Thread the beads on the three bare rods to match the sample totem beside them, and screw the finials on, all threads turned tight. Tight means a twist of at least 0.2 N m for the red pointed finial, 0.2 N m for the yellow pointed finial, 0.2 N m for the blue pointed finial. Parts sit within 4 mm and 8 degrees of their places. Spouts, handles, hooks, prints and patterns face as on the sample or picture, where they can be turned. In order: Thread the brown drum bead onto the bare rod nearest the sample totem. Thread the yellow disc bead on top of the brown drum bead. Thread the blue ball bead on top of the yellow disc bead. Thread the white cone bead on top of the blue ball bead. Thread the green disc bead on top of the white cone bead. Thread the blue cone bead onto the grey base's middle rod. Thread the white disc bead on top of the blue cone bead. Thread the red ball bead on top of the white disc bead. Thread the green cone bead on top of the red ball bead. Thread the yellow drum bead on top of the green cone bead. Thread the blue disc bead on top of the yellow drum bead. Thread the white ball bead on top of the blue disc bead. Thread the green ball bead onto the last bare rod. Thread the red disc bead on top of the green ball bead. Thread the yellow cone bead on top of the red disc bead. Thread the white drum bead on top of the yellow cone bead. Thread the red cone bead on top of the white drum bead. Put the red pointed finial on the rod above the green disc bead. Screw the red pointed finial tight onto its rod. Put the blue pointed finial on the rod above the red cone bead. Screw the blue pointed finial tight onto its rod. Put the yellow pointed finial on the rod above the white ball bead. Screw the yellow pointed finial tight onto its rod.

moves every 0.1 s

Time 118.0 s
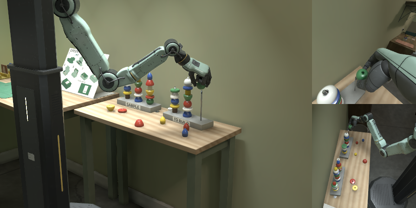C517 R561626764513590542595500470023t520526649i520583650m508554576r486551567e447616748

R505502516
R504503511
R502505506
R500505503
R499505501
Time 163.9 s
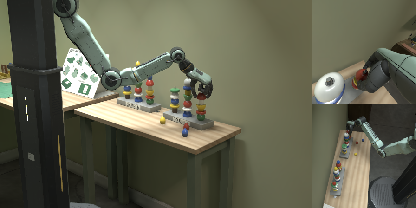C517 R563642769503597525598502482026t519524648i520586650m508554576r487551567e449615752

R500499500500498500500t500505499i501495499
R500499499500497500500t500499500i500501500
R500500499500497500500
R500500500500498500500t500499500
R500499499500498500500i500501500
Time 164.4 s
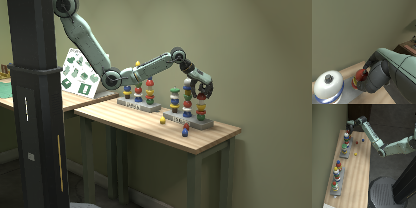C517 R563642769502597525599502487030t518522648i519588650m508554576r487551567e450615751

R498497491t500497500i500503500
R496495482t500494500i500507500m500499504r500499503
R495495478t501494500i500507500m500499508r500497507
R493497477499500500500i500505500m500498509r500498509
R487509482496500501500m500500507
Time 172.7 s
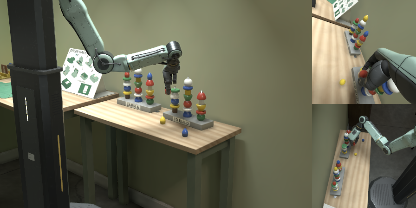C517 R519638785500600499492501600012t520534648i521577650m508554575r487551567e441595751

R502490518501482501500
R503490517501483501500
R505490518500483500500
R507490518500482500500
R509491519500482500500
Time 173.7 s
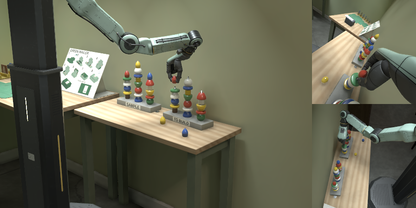C517 R530628806500600500434500576012t520534648i521577650m508554575r487551567e469574766

R508496509500496500500
R503498502
R500499500
hold
Rt504517496i502483495
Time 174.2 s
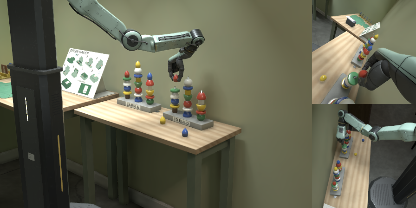C517 R531628807500600500433500574012t520534648i521577650m508554575r487551567e473570768

R499501499
R498502498
R497504497
R497506497
R497509498
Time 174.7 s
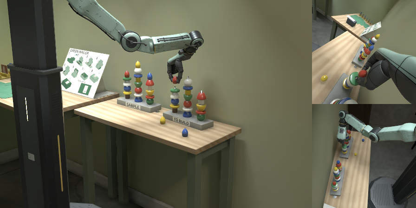C517 R530630806500600500433500574012t521534649i521577650m508554575r487551567e472571767

R498512499
R499511500
R500508500t501517495
R500505500
R500505500
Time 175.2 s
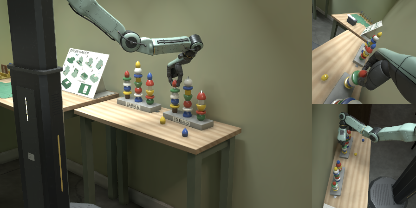C517 R530635806500600500433500574012t521534648i521577650m508554575r487551567e471571767

R499505500
R500503500
R500502500
R500501501
hold
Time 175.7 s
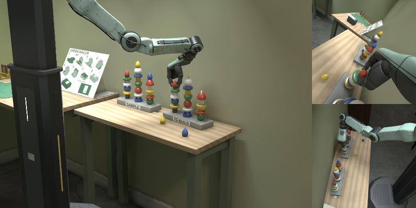C517 R530636806500600500433500574012t521534648i521577650m508554575r487551567e472571767

hold
R500501501500514500500t502525492i504477492r500500501
R500501501500528499500t502527491i504475491
R499501500500535499500i504475491
R499501501501539500500
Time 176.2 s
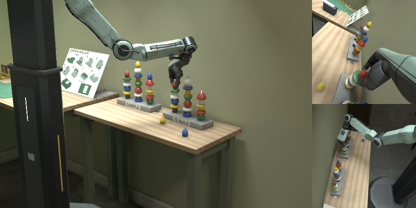C517 R530636805500600499469501595012t519534648i521576650m508554575r487551568e462580763

R500501501501541500500
R500501501500541500500
R500501501500541500500
R500501501501539499500
R500501501500537499500
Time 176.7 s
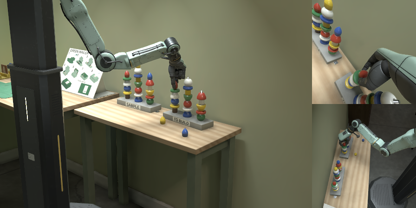C517 R530636806500600500542500591011t518534648i521576650m508554575r487551568e441594758

R500501501500536499500
R500501501500535499500
R500501501500534499500t506527491r500500499
R500501501500532500500
R500501501500532500500
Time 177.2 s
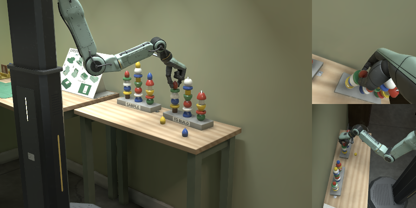C517 R530636806500600500588500548011t518534648i521576650m508554575r487551567e428599759

R500501501500532499500
R499501501500532499500
R499501501500532500500
R500501501500532500500
R500501501499533500500
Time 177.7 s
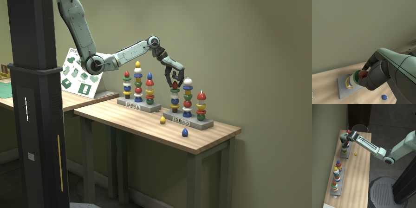C517 R530636805501600501599499489011t518535648i521576650m508554575r487551567e425599763

R500501501499534500500
R500501501500535500500
R500501501500537500500
R499501501499537501500
R500501501499535501500
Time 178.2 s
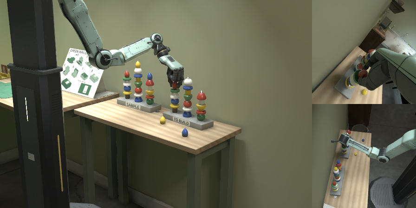C517 R530636805501600500571500429011t519535648i521577650m508554575r487551567e434594774

R500501502499530500500t506526492
R499500501500518500500
hold
hold
Rt505525492i504475491
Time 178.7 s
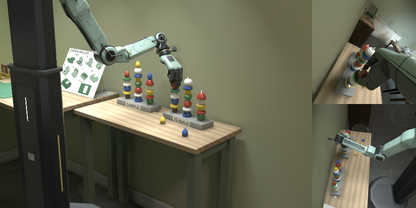C517 R530636805501600500554499416011t520535648i521577650m508554575r487551567e440590779

R500501502t502512497i502488497
R500501502500498500500t499500500i500499500
R500500502500497500500t500499500i500501500
R500500501500497501500t500499500
R500500500500494501500t500499500
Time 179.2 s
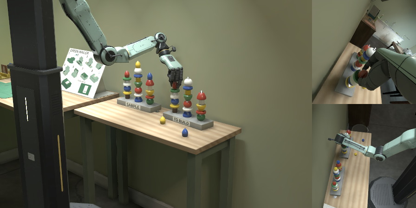C517 R530636805500600500557500418014t519533648i520580650m508554575r487551567e440590779

R500499500500489500500t500498500i500500499
R499499500500480500500t501494500i500504500m500500501r500499501
R499499500500471500500t500493500i499507500m500499507r500498506
R500500500500466500500i499507500m500500508
R500500499500464500500i500503500m500501508r500499507
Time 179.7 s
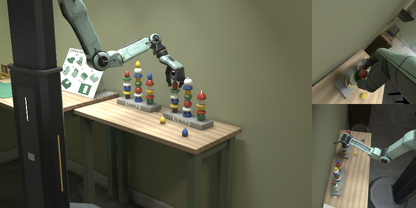C517 R530636806499600499589500455025t519526648i519587650m508553582r487549572e432596772

R500500499501464500500m500500507r500499507
R500500499501466499500i500499500m500500503r500499506
R500500500501467499500m500500502
R500500500501468500500m500500502
R501500500500468500500r500500501
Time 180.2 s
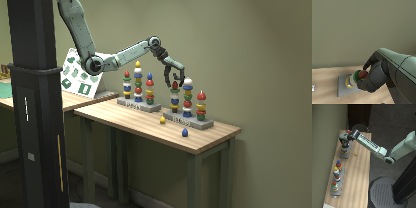C517 R530636806500600499598500518025t519525648i520587650m508553588r487548579e425599762

R501500499500469500500
R500500499501469500500m500500501
R500500500501468500500
R501500500501468500500
R501500500500468501500
